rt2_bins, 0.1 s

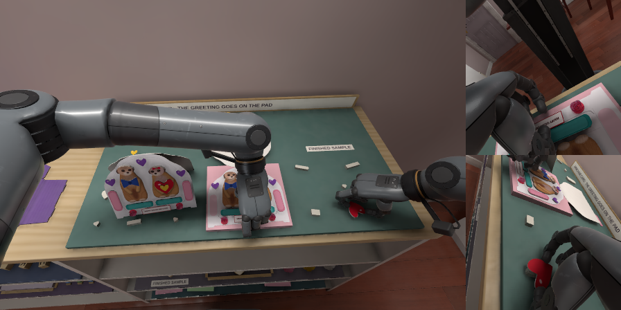R 387 -316 19, 0 0 -100, 52 85 0, 21, tips 17 20 108, 26 71 108, 6 44 65, -13 41 58. L 354 -34 32, 0 0 -100, 98 20 0, 8, tips 17 -29 108, 25 -63 109, 6 -44 75, -13 -40 66. Base. Camera 126 -1 555, 63 0 -77, -1 -100 0

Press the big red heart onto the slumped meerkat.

0 128 128 128 128 128 128 239 128 128 128 128 128 128 128 128 128 128 128 128 135 125 128 130 122 128 233 128 128 128 128 128 128 128 128 128 128 128 128 128 128 128
